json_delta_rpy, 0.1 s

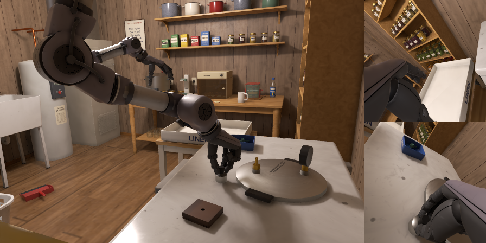R 302 -270 888, 0 0 -100, 100 -1 0, 12, tips 15 31 125, 21 58 126, 5 58 125, -11 40 66, -27 37 59. L 487 327 1105, 22 1 -98, -95 24 -21, 96, tips 15 12 123, 26 -105 124, 5 -106 125, -16 -106 122, -40 -102 103. Base. Camera -211 -767 1210, 58 78 -24, 79 -61 -3

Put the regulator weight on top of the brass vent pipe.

{"right": {"position": {"x": 1.4, "y": -1.3, "z": 5.2}, "grip": 0.00}}
